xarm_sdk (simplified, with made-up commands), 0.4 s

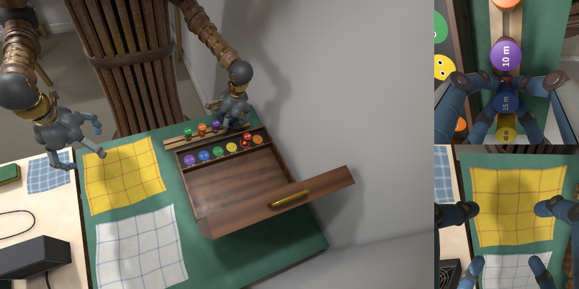R 361 -237 201, 0 14 -99, 70 70 10, 111, tips 0 -65 179, 65 0 179, 0 66 179, -65 0 179. L 326 313 68, 0 0 -100, -70 -72 0, 32, tips 0 26 179, 27 0 179, 0 -26 179, -23 0 180. Camera 839 -25 922, -43 25 -87, 35 93 9
right.set_servo_cartesian([361.2, -236.7, 200.8, 174.3, -5.8, 135.5])
right.set_gripper_position(484)
right.move_thumb(0.0, -65.3, 179.0)
right.move_index(65.5, 0.0, 179.0)
right.move_middle(0.0, 65.6, 179.0)
right.move_ring(-65.5, 0.0, 179.0)
left.set_servo_cartesian([325.7, 312.9, 67.6, 180.0, 0.2, -44.2])
left.set_gripper_position(139)
left.move_thumb(0.0, 25.8, 178.8)
left.move_index(26.7, -0.4, 179.4)
left.move_middle(-0.2, -25.8, 178.8)
left.move_ring(-23.5, -0.1, 179.5)

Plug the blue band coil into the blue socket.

right.set_servo_cartesian([361.1, -236.7, 200.8, 174.3, -5.9, 135.5])
right.set_gripper_position(486)
right.move_thumb(0.0, -65.4, 179.1)
right.move_index(65.2, 0.0, 179.0)
right.move_middle(0.0, 65.2, 179.0)
right.move_ring(-65.1, 0.0, 179.0)
left.set_servo_cartesian([326.4, 312.9, 90.3, 180.0, 0.2, -44.2])
left.set_gripper_position(47)
left.move_thumb(0.0, -1.2, 164.0)
left.move_index(-11.4, 0.4, 154.8)
left.move_middle(-0.3, 10.8, 155.8)
left.move_ring(11.9, -0.1, 155.3)
